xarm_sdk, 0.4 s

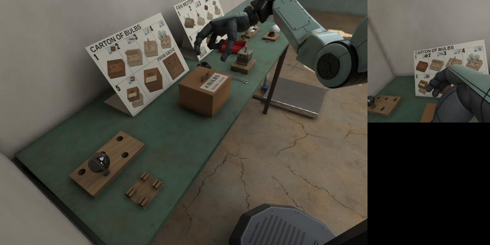R 576 -147 232, -1 77 -64, 100 5 4, 82, tips 19 6 149, 31 107 150, 9 107 150, -13 49 80. Camera 246 413 546, 46 -54 -71, -80 -60 -6
arm.set_servo_cartesian([576.1, -147.3, 232.0, 176.8, -50.0, 95.2])
arm.set_gripper_position(604)
arm.move_thumb(19.3, 5.8, 148.8)
arm.move_index(30.7, 106.9, 149.8)
arm.move_middle(8.5, 106.5, 149.7)
arm.move_ring(-13.4, 48.7, 79.9)

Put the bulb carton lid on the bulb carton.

arm.set_servo_cartesian([552.5, -144.1, 245.9, 179.5, -54.7, 92.9])
arm.set_gripper_position(839)
arm.move_thumb(19.2, -12.4, 147.8)
arm.move_index(30.8, 119.9, 150.9)
arm.move_middle(8.5, 124.5, 149.8)
arm.move_ring(-13.5, 49.0, 79.4)
